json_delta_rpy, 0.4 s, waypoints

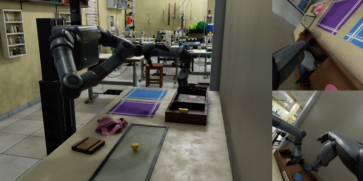R 521 34 305, 49 54 -69, 56 42 72, 96, tips 17 -13 122, 29 106 124, 6 107 125, -18 107 121. L 653 225 73, 17 3 -99, 13 99 5, 0, tips 17 -37 123, 24 -54 125, 6 -52 123, -13 -50 119. Base. Camera 792 -1399 501, -26 93 -26, 96 26 -1

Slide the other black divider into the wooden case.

{"right": {"position": {"x": -0.5, "y": 0.4, "z": 0.3}, "thumb": {"thumb_x": 0.1, "thumb_y": -0.1, "thumb_z": 0.0}, "index": {"index_x": -0.1, "index_y": 0.2, "index_z": 0.0}, "middle": {"middle_x": 0.0, "middle_y": 0.4, "middle_z": -0.3}, "ring": {"ring_x": 0.2, "ring_y": 0.2, "ring_z": -0.1}}, "left": {"position": {"x": -0.1, "y": 0.0, "z": -4.3}, "rotation": {"roll": 0.0, "pitch": 0.9, "yaw": 0.0}, "thumb": {"thumb_x": 4.2, "thumb_y": -31.8, "thumb_z": -15.9}, "index": {"index_x": -1.9, "index_y": 23.6, "index_z": -12.6}, "middle": {"middle_x": 0.0, "middle_y": 6.1, "middle_z": -3.5}, "ring": {"ring_x": 1.0, "ring_y": 5.0, "ring_z": -2.0}}, "base": {"forward": 0.1, "left": 0.0, "turn_left": 0.0}}
